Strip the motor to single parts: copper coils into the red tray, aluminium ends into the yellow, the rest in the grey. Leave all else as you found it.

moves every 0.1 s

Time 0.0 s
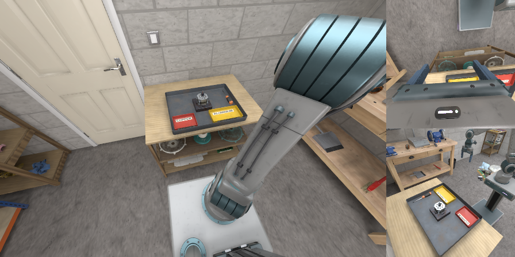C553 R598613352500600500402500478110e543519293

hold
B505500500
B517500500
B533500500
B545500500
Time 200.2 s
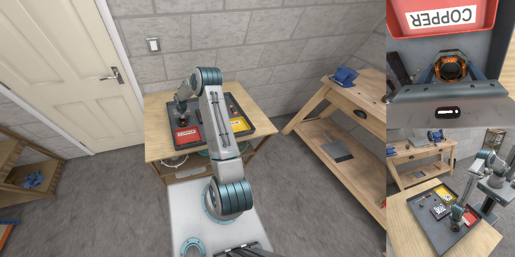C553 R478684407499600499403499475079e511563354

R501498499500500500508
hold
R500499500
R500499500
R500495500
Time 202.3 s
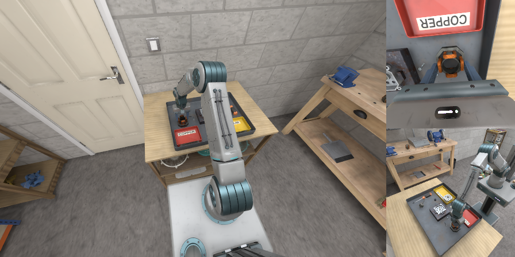C553 R479672406499600499403499474065e512557350

R504474490500494500500
R506482480500484500500
R510491469500475500500
R513499460500469500500
R514502456500466501500
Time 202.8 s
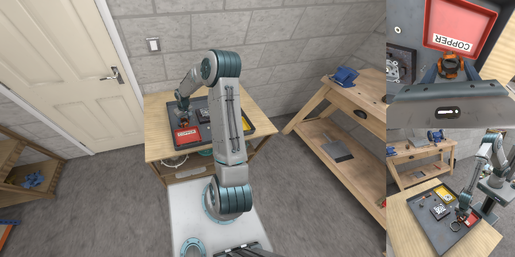C553 R484667391499600499422499437065e519546342

R513504456500466501500
R512506461500469500500
R508513472500478500500
R505519484500489500500e502506507
R502518493
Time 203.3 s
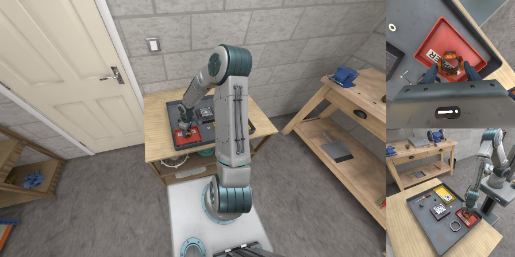C553 R489674376499600499454499411065e524542339

R501512498
R500506499500500500500
R500504500500500500510
R500502500500500500508
hold
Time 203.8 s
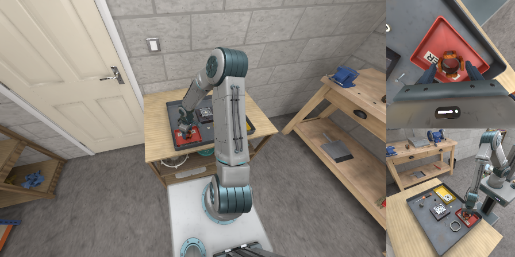C553 R489677376499600499454499411073e523545341

hold
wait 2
R500496500
R500492500
R501488500
R501487500500500500460
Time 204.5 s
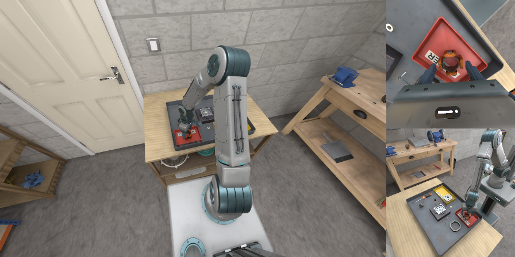C553 R489674376499600500454499411073e524543339

R500491500500500500460
R499497500500500500460
R500500501500500500484
hold
hold
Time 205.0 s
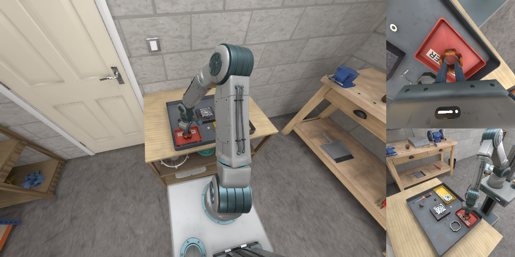C553 R489672376499600500454499411018e524542338

R500501500
R500507499
R500511499500500500512
R500508500
hold
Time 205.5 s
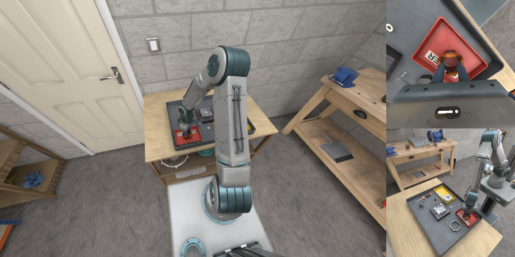C553 R489675376499600500454499411030e523543340

R500500500
R500500500500500500512
hold
R500500500500500500512
hold
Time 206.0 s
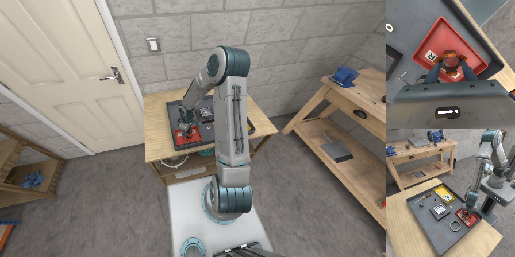C553 R489675376499600500454499411054e523544340

R500500500500500500512
hold
R500500500500500500510
hold
R500500500500500500509
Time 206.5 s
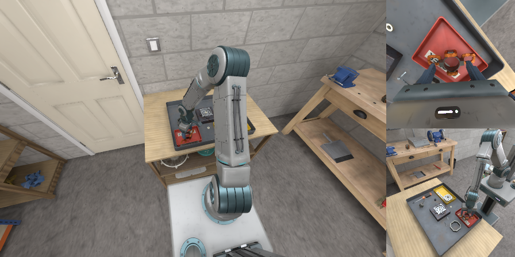C553 R489675376499600500454499411085e523544340

hold
R500500500500500500490
R500498500
R500497500500500500460
R501498500500500500460
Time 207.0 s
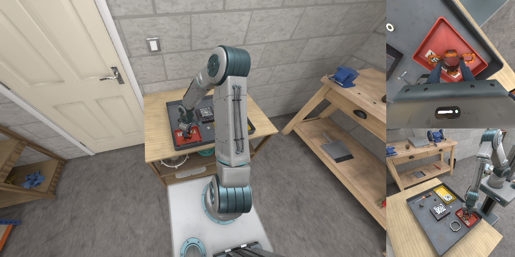C553 R489674376499600500454499411035e523543340

R500499500500500500470
R500500500
R500500500500502500500
R500500500499511500500
R500500500499521500500
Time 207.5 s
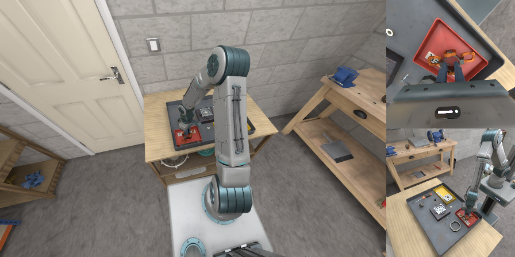C553 R489674376499600499444498417016e523543340

R500500500500533499500
R500500499500541499500
R500500499500545500500
R500500500500545500500
R500500501500545500500
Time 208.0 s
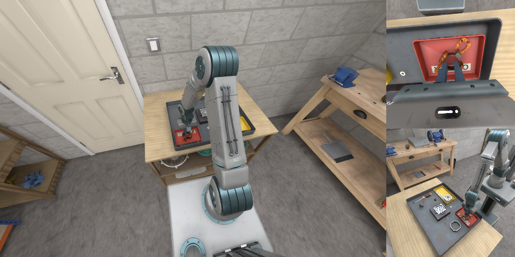C553 R488674376499600499402499482016e515541337

R500500501500545499500
R500500500499545499500
R500501500500542500514
R500501500500526500500
R500501500500509500512
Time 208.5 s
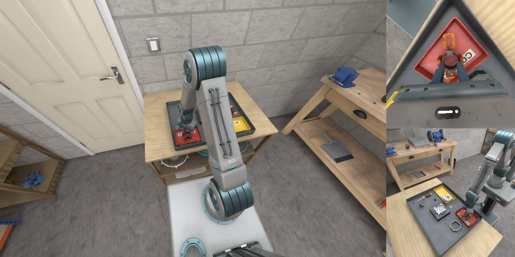C553 R488675376499600499411500546041e507541334

R501501500
R501501500500500500512
hold
R500500500500499500512
hold
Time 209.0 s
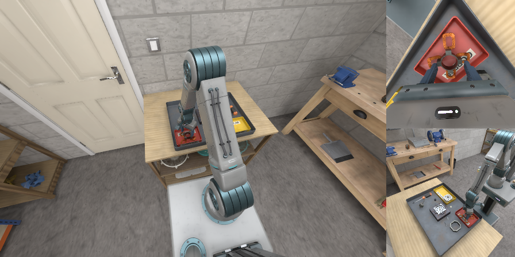C553 R489675376499600499411500546066e507541334

R500500500500500500510
hold
R500500500500500500509
hold
R500499499
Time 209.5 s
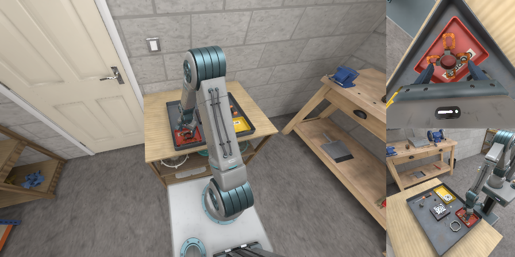C553 R489675376499600499411500546085e507541334

R500495500
R500491500500498500500
R500493500500489500500
R500497500500478500500
R500499500500467500500e516501505
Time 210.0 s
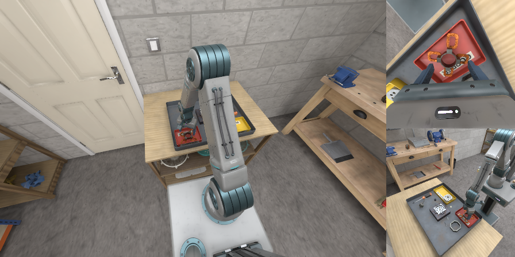C553 R489672376499600499403500524085e509540333

R501499500500458500500
R501499500500454501500
R499498500500454501500
R500498500500454500500
R500499500500455500500
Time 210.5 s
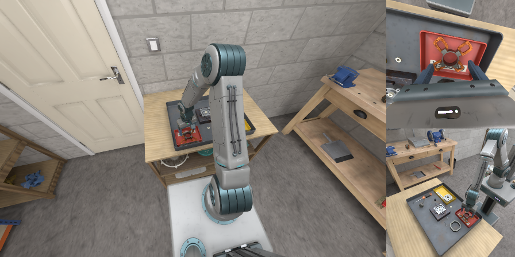C553 R489671376500600499418499442085e519540336

R500499500500462501500
R500499500500470501500
R500499499500479500500
R500500500501486500500
R500500500500493500500
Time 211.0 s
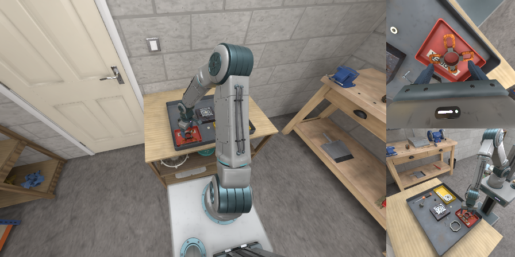C553 R489671376499600500452499412085e524541338

R500500500500498500500
R500500500
hold
hold
R500500500500499500500
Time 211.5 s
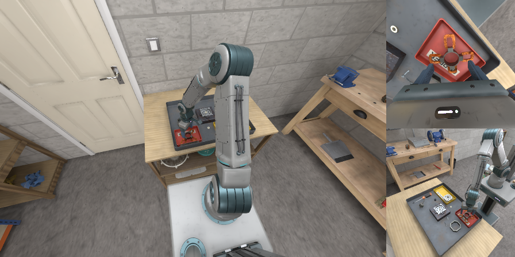C553 R489671376499600499452499412085e524541338

hold
R500500500500499500500
hold
hold
R501507497500501500495
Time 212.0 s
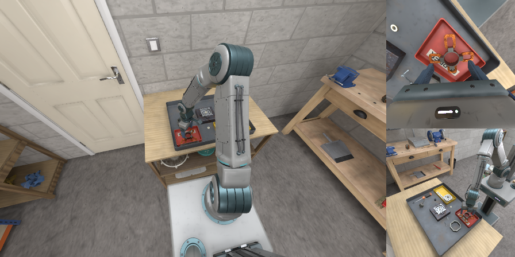C553 R489671376499600500453499412083e524541338

R502513495
R502515496500501500500
R501514498
R500511499
R500507500
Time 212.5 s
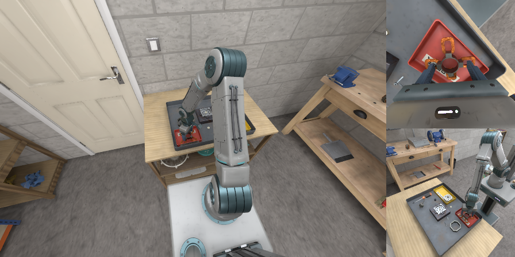C553 R489679374499600499452499412080e522545341

hold
hold
R500499500500500500476
hold
R500500500
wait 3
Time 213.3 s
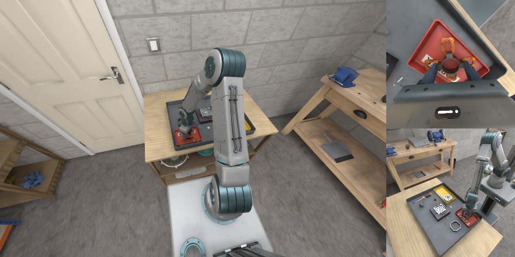C553 R489679374499600499452499412065e521545341

R500489500
R502478500500501500500
R508474500500504500500
R515477501500508500500
R527488501500517500500
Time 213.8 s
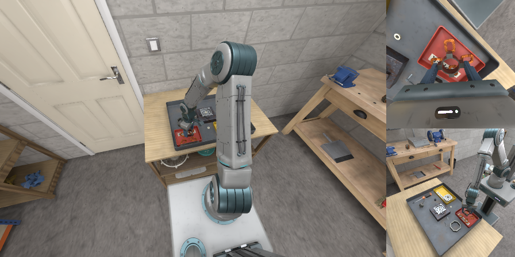C553 R493669374499600500447499415065e526539335

R538498502500525500500
R546504502499530500500
R549506502499531500500
R547507503500531499500
R542509502500529499500
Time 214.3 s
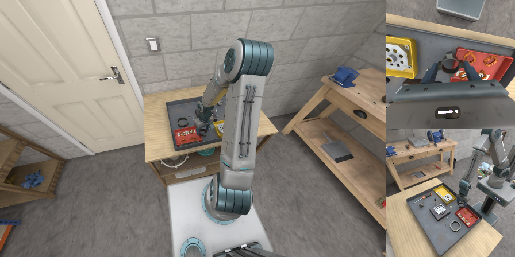C553 R516671376499600499411499455065e534537333

R530516501500520500500
R519523500500511500500
R509521500
R502513500
R500507500
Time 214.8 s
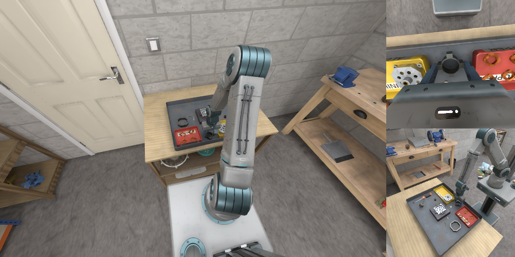C553 R526680376499600499403499475065e536543339

R499504500500500500510
R499502500500500500508
hold
hold
hold
hold
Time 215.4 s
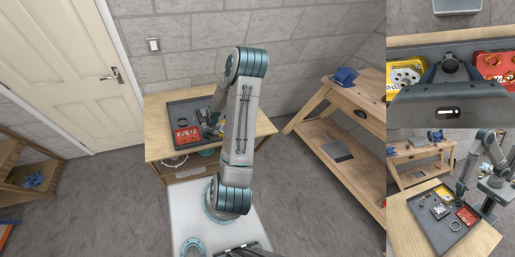C553 R526682376499600499403499474073e536544340

R500487501
R500475503500500500495
R500468511
R499468521500500500491
R498472535
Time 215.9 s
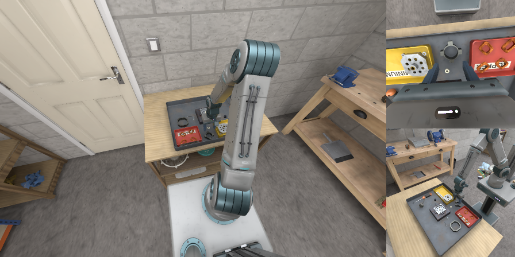C553 R525668383499600499403499475059e537538333

R497478545500500500490
R498481549e505513514
R497482550500499500490
R498481550
R497483549500500500491
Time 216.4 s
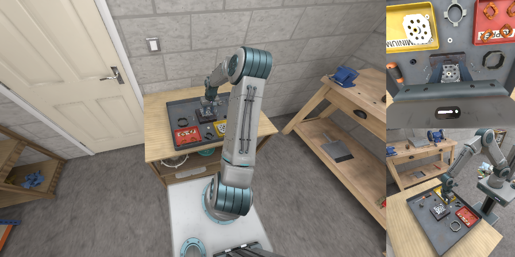C553 R524657410499600499403499474030e539544340

R497489543
R497497535
R498505523
R500512512
R500513505
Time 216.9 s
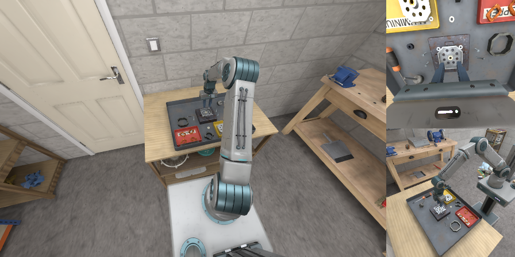C553 R523658423499600499403499474030e537554349

R500511502
R500507500
R500504499
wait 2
R500500500
hold
R500501500
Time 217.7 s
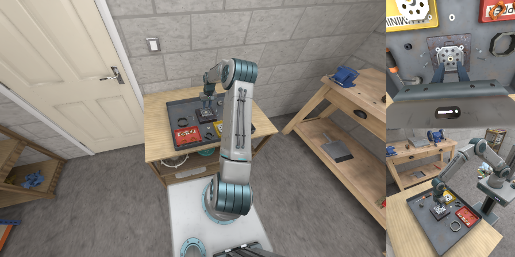C553 R523661424499600499403499474030e537556350

R500507500
R500515500
R500520501
R499522501
R499518500
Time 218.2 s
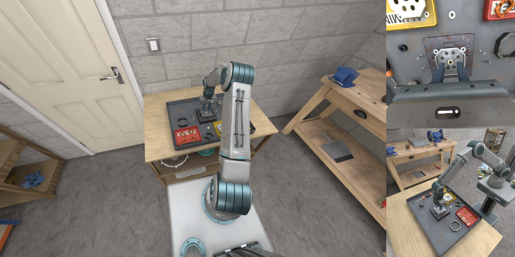C553 R522669424499600499403499474030e537561353

R500512500
R501507500
R500504500
hold
hold
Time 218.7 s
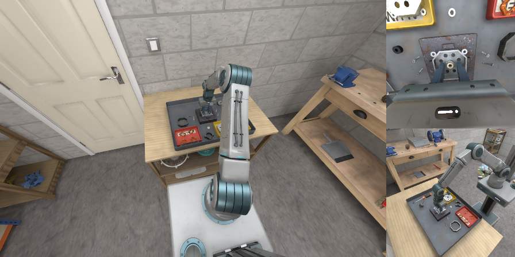C553 R522673424499600499403499474030e536563355

R501499500500500500482
hold
R500500500
hold
hold
R500500500500500500496
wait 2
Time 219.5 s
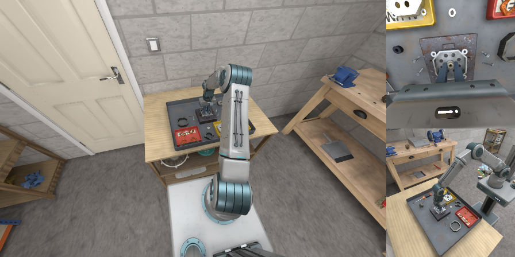C553 R522673424499600499403499474015e537563355

R500491499
R500482498
R499481493
R497487486
R494496475
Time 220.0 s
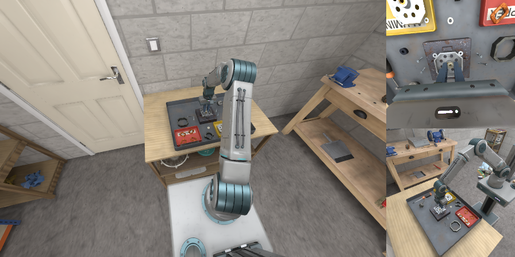C553 R522666419499600499403499474015e536557351

R492504465
R491510459
R491512458
R492514460
R493517465
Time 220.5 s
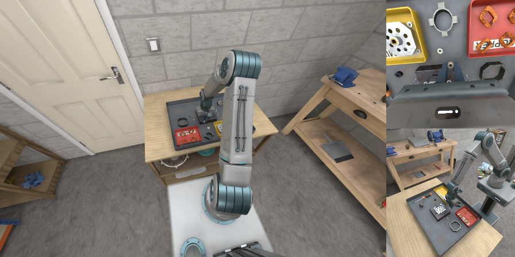C553 R517672398499600499403499474015e534547344

R494523475
R496528485
R499523494
R500513499
R500506500
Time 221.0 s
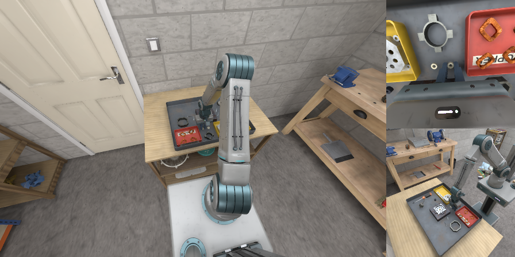C553 R516683392499600499403499474015e531551347

R500504500500501500510
R500502500500501500508
hold
hold
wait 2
R500490501
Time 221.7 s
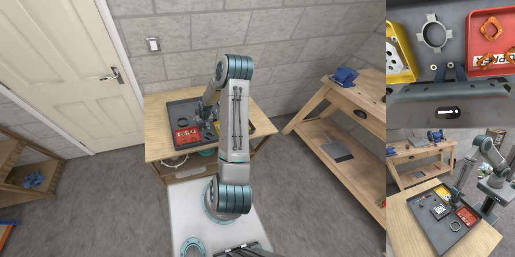C553 R516684392499600499403499475023e531551347

R501479503500499500513
R503472511e509488490
R505471521500500500534e511493493
R507472532
R508474538500500500521
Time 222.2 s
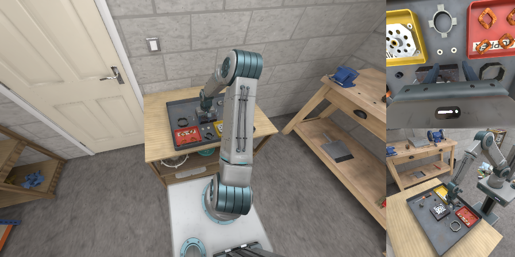C553 R518670401499600499403499474057e535547343

R509475541
R509476541500500500518
R508481537
R506488530
R504498519
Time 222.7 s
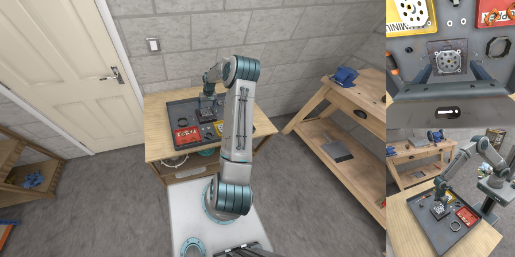C553 R522659421499600499403499474096e537554348

R502506509
R501510504
R500510502
R500507500
R500503499
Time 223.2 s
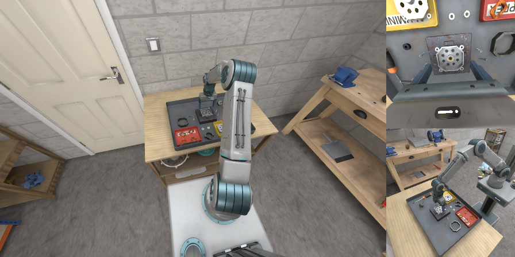C553 R522663424499600499403499474096e537557351

hold
R500500500
hold
hold
R500506500
R500512500
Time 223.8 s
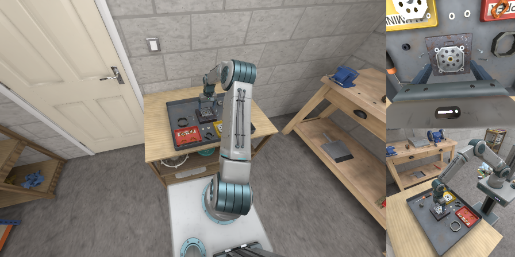C553 R523665424499600499403499474096e537558352

R500516500
R500517500
R500514500
R500510500
R500506500
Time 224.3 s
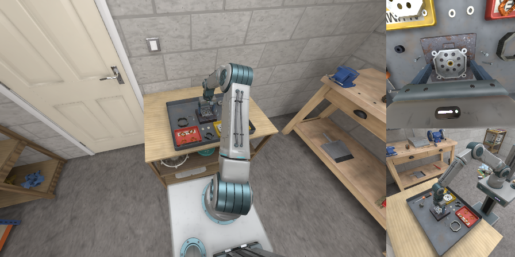C553 R522672424499600499403499474096e537562354

R500503500
R500501500
R500500500500500500477
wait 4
R500500500500500500490
hold
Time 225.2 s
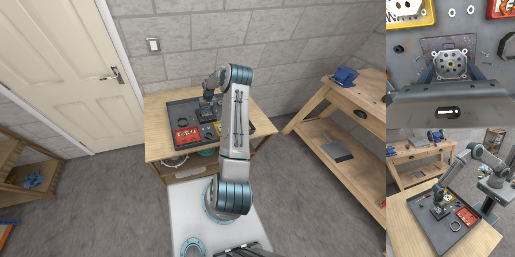C553 R522672424499600499403499474079e537562354

hold
R501488500
R503476499
R510471495
R519474491
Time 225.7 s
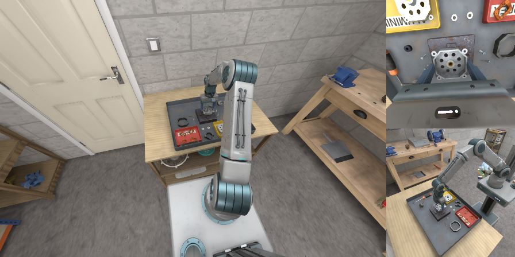C553 R525664423500600499403499474079e538557351

R531482486
R541489481
R547494478
R549495478
R549495478
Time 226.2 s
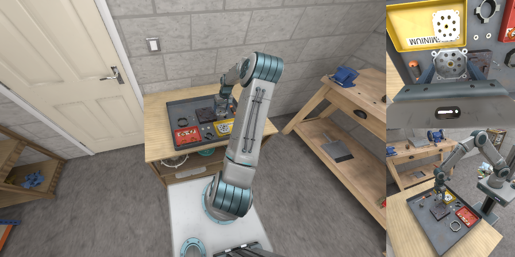C553 R549658412499600499403499474079e549548342

R548496477
R548500477e527494483
R547506478e527498486
R542516481
R534527484
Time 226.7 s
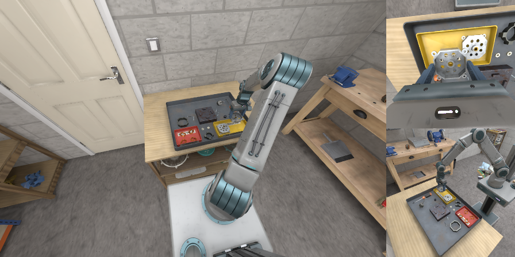C553 R574662401499600499403499474079e562547335

R523539489
R513545493
R505536497
R501520500
R500509500
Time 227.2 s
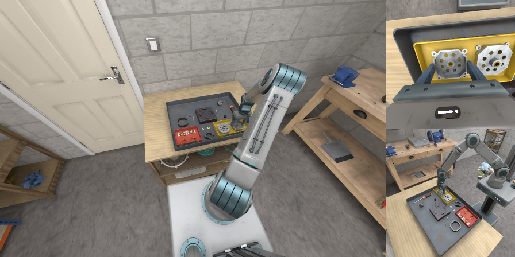C553 R579680399499600499403499474079e568556340

R500505499500500500510
hold
R500500500
hold
hold
R500487500
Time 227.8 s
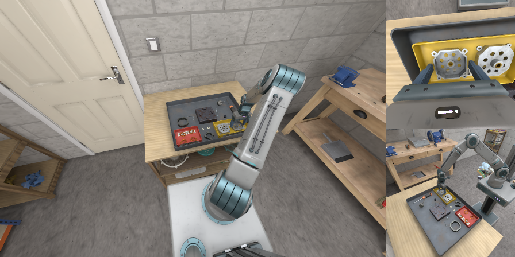C553 R579680398499600499403499474089e568557340

R500473500
R501459497
R502450494500500500513
R503447489
R504450484500500500519
